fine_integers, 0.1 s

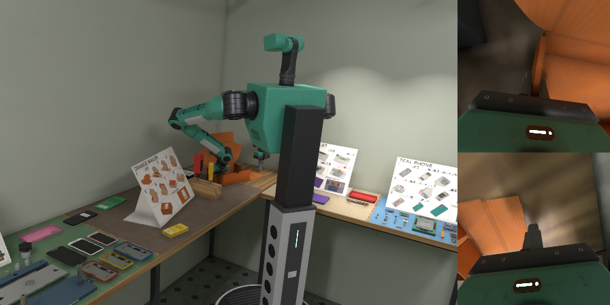R 661 -249 31, -1 3 -100, 31 -95 -3, 0. L 549 133 24, 47 15 -87, 31 -95 1, 9. Base. Camera -1491 966 801, 88 -40 -26, -39 -92 7
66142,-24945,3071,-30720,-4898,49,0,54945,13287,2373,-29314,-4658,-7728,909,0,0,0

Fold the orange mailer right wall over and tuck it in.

66185,-25001,2868,-30768,-4908,11,0,54798,13464,683,-29266,-4624,-7819,0,0,-3,-6
